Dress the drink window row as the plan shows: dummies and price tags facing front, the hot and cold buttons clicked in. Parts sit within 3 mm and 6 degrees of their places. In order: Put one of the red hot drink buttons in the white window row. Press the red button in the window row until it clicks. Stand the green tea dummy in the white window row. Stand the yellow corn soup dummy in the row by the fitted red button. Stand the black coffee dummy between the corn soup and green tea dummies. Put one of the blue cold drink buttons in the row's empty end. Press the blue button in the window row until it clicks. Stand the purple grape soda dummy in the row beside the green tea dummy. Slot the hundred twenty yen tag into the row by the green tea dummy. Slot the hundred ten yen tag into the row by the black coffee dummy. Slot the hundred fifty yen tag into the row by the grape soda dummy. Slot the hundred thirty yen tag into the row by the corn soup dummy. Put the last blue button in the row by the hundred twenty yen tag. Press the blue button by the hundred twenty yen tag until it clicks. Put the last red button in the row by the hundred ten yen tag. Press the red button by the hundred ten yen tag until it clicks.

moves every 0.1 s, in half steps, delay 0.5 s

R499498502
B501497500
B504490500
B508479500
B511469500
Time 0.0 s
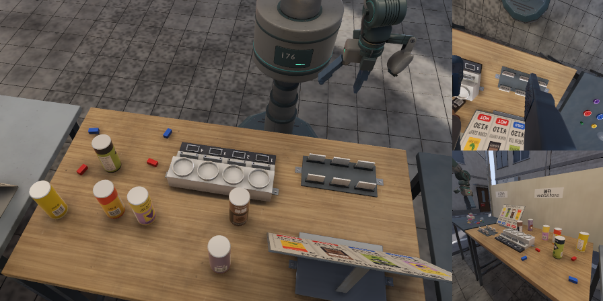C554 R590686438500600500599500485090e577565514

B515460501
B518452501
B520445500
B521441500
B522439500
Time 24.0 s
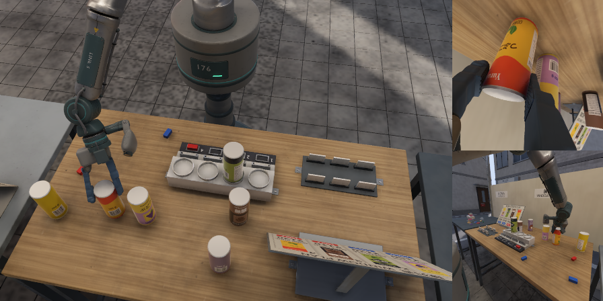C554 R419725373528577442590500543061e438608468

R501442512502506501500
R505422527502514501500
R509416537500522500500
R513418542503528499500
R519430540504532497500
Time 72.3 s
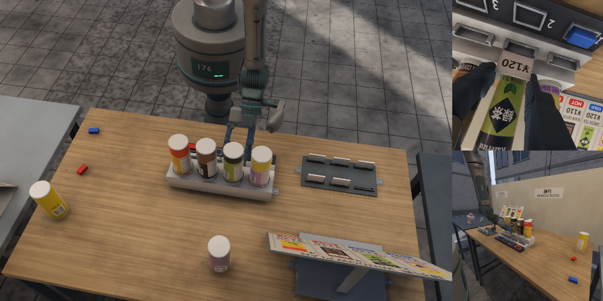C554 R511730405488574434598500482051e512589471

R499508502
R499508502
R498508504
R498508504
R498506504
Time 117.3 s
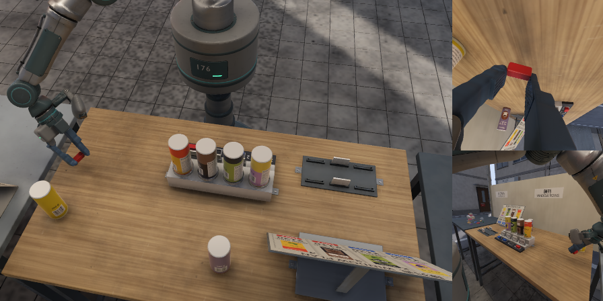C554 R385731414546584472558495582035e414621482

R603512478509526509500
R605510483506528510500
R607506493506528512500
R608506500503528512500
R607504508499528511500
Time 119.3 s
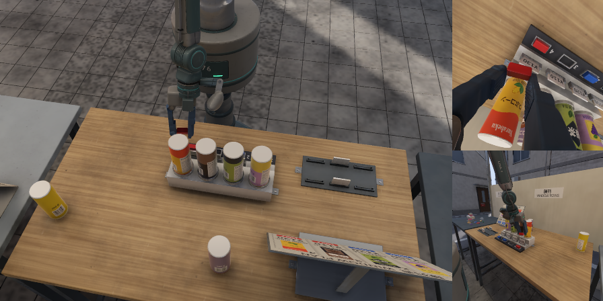C554 R467720422492593465599510504035e478573485

R536506517487512500500
R546520511482516500500
R550540493481514498500
R551556476480512495500
R552568469480510491500
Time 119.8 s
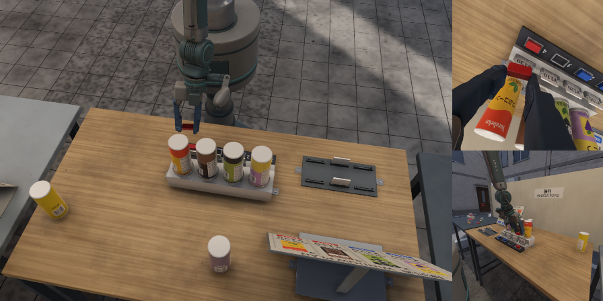C554 R471719425490592462599510500035e481572487

R550568473483506490500
R538560485489502490500
R522544495492502494500
R506522501
hold
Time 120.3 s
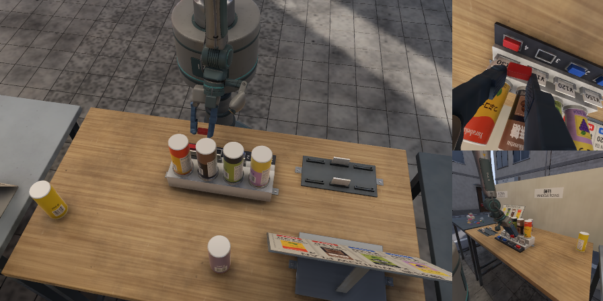C554 R483728425486585450599508486035e492580477

hold
hold
hold
hold
R497498501
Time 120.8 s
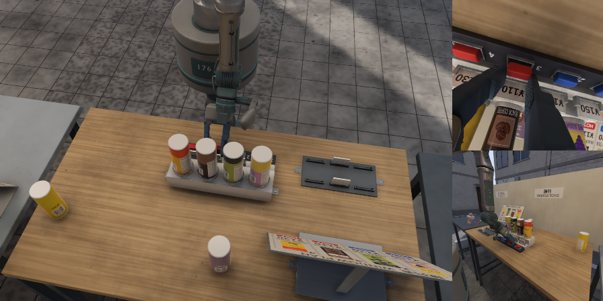C554 R492742420489581442598500481035e499595464

R496498500
hold
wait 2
R499498502498500499500
R499500502495500497500
R498504504
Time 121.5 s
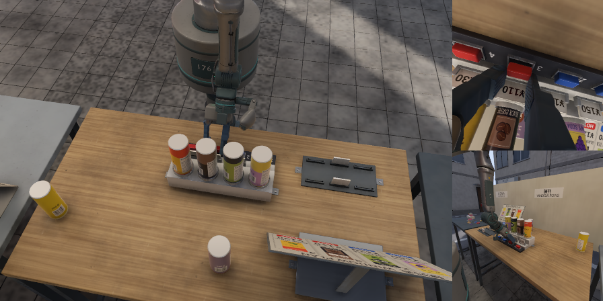C554 R492742420489581442598500481035e499595464

R498506504498500499510
R498502504500500500508
hold
R499498502
R499494502
R502476501
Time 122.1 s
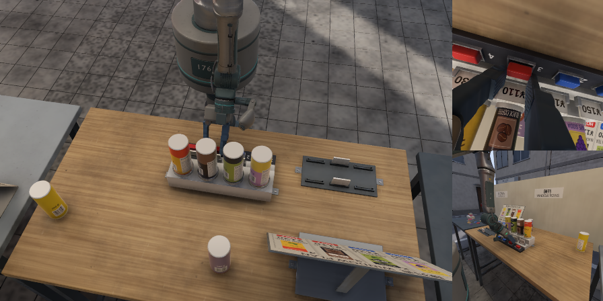C554 R491743420490579440598499481035e498596463

R501460503
R479470512
R458492518
R465510512
R487516505
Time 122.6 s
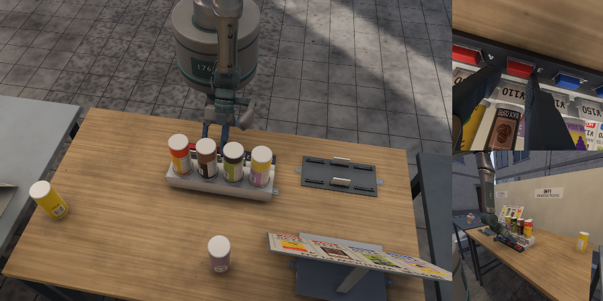C554 R491743420490579440598499481043e498597462

R499514502
R501512503
R500516504
R500518504
R501518503
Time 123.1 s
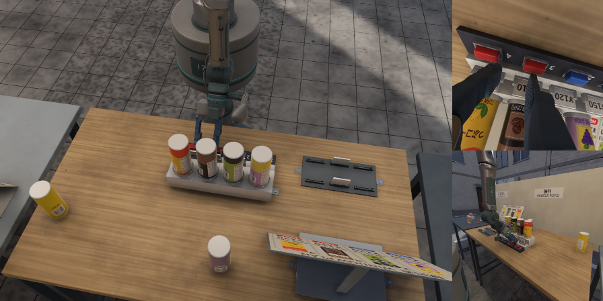C554 R486740422490580440598499482043e493594464

hold
hold
R503498504
R506478505502500501509
R524454509
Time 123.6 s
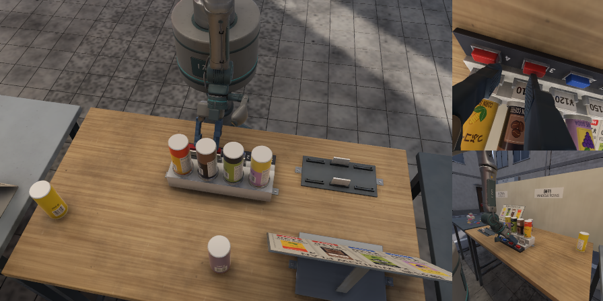C554 R486741422490579439598498481043e493595463

R543440516500500500520
R560434524
R566434529500500500507
R561442526
R548454520
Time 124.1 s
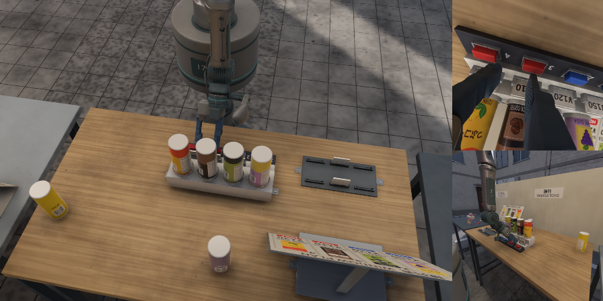C554 R488736423489579440598499481049e495590467

R526474510501500498500
R507490503
R497498501
hold
hold
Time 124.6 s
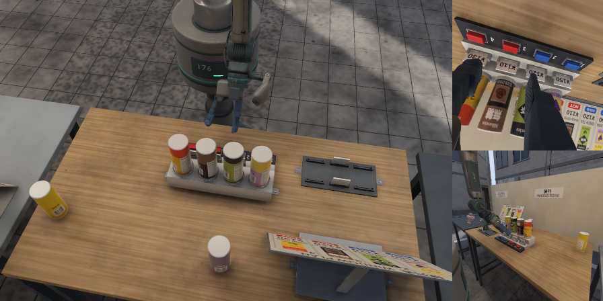C554 R503722428489579440598499481070e505578481

hold
hold
R498498504
hold
hold
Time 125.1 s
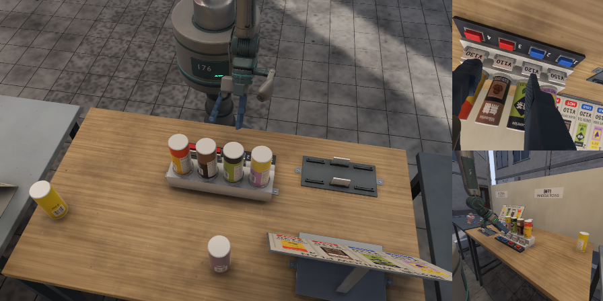C554 R505720429489580440598499481070e507575485

hold
hold
hold
hold
hold
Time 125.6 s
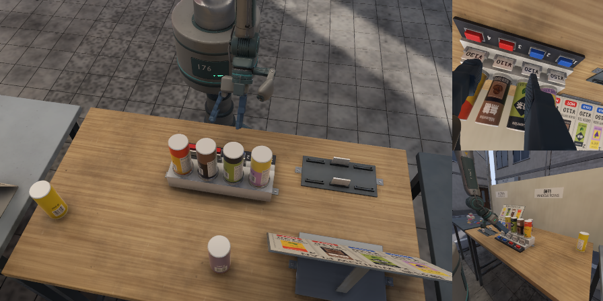C554 R505720429490580440598499481070e507575485

done
